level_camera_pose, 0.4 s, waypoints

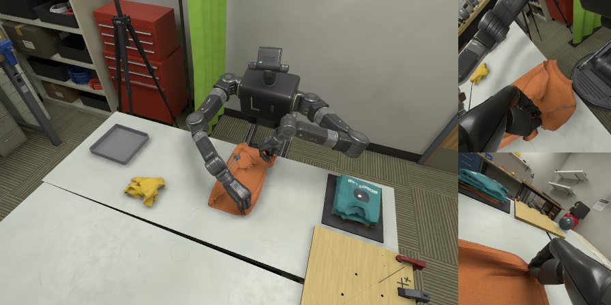R 99 985 619, 29 95 -13, 66 -29 -69, 0, tips 14 43 124, 20 51 126, 3 51 126, -12 47 122, -27 49 110. L 213 930 851, 22 97 -9, 92 -24 -30, 0, tips 14 -37 125, 22 -49 125, 4 -49 125, -13 -47 122, -28 -49 109. Base. Camera 1026, 2 73 68, 100 -2 0
R525746405529595487566471431000t500500500i500500500m500500500r500500500l500500500 L553732463522597491592476470000t500500500i500500500m500500500r500500500l500500500 B500500500

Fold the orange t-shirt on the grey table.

R523745406542589482561458433000t505531484i499481491m501490495 L545733466529595488590469471000t505468484i496519491m501509495l500499500
